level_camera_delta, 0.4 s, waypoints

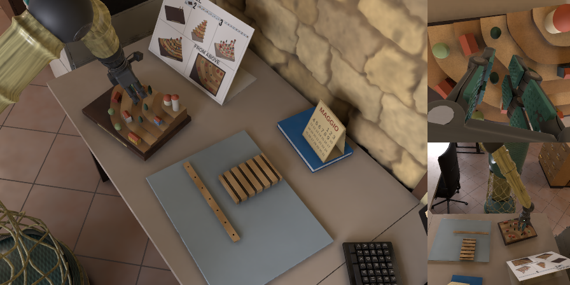R -266 1110 1019, 24 96 11, 44 0 -90, 22. Base. Camera 1217, 0 81 59, 100 0 0

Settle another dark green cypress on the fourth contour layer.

R514461489500497500500 B500500500
